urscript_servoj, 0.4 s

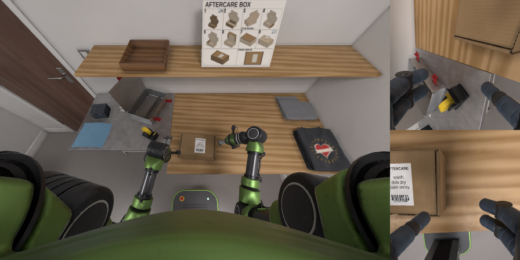R joints 12 -10 121 47 -104 89, 424 -199 217, 21 7 -98, 0 -100 -7, 62, tips 0 -40 145, 12 39 147, -12 39 147. L joints -15 -22 130 -1 -102 13, 418 158 225, 72 -2 -69, -69 1 -73, 67, tips 0 42 145, 12 -42 146, -12 -41 147. Torso joints 777. Base. Head 0 60. Camera 98 0 966, 50 0 -87, 0 -100 0
servoj([0.2133, -0.1778, 2.1127, 0.8245, -1.8159, 1.5505]) # right
rq_move(129) # right
set_thumb([0.000, -0.040, 0.145]) # right
set_index([0.012, 0.039, 0.147]) # right
set_middle([-0.012, 0.039, 0.147]) # right
servoj([-0.2586, -0.3839, 2.2763, -0.0212, -1.7803, 0.2329]) # left
rq_move(120) # left
set_thumb([0.000, 0.042, 0.145]) # left
set_index([0.012, -0.042, 0.146]) # left
set_middle([-0.012, -0.041, 0.147]) # left
set_torso([0.777])
set_base([0.000, 0.000, 0.0000])
set_head([0.0014, 1.0484])

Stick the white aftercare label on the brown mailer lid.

servoj([0.4212, -0.1618, 2.1023, 0.8771, -1.9454, 1.3803]) # right
rq_move(114) # right
set_thumb([0.000, -0.044, 0.145]) # right
set_index([0.012, 0.043, 0.147]) # right
set_middle([-0.012, 0.043, 0.147]) # right
rq_move(119) # left
set_thumb([0.000, 0.043, 0.145]) # left
set_middle([-0.012, -0.042, 0.147]) # left
set_head([-0.0009, 1.0483])
